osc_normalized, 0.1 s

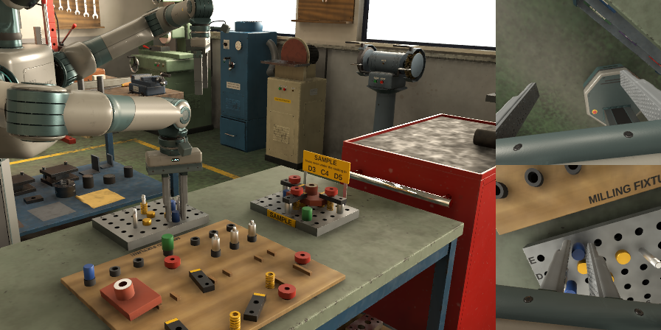R 558 -269 39, 0 0 -100, -93 -36 0, 25. L 556 260 273, 0 0 -100, 0 -100 0, 128. Base. Camera 784 -1407 540, -4 95 -31, 100 5 1

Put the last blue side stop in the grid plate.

[-0.001, -0.003, 0.066, 0.000, 0.000, 0.000, 0.61, 0.000, 0.000, 0.000, 0.000, 0.000, 0.000, -1.00, 0.000, 0.000, 0.000]
